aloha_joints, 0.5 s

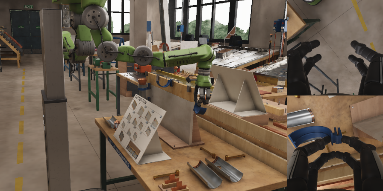R joints 23 20 52 27 138 125 39, 573 -397 294, -1 3 -100, 26 97 3, 20, tips 18 -16 145, 18 19 146, -18 5 141, -18 -4 140. L joints 97 -18 74 62 105 165 -27, 32 588 346, -1 0 -100, -82 57 0, 66, tips 19 41 146, 18 -41 146, -18 -40 147, -18 41 147. Torso joints 823. Base. Camera -229 -1560 647, 37 90 -22, 93 -38 2
[1.695, -0.314, 1.294, 1.082, 1.828, 2.875, -0.474, 0.52, 0.019, 0.041, 0.146, 0.018, -0.041, 0.146, -0.018, -0.040, 0.147, -0.018, 0.041, 0.147, 0.398, 0.354, 0.906, 0.468, 2.404, 2.178, 0.673, 0.16, 0.018, -0.016, 0.145, 0.018, 0.019, 0.146, -0.018, 0.005, 0.141, -0.018, -0.004, 0.140, 0.823, 0.000, 0.000, 0.000]

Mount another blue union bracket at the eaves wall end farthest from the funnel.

[1.697, -0.307, 1.269, 1.098, 1.838, 2.865, -0.466, 0.52, 0.019, 0.041, 0.146, 0.018, -0.041, 0.146, -0.018, -0.040, 0.147, -0.018, 0.041, 0.147, 0.245, 0.390, 1.016, 0.549, 2.127, 2.434, 1.351, 0.04, 0.018, 0.019, 0.123, 0.018, -0.033, 0.106, -0.018, -0.030, 0.113, -0.018, 0.030, 0.114, 0.827, 0.000, 0.000, 0.000]
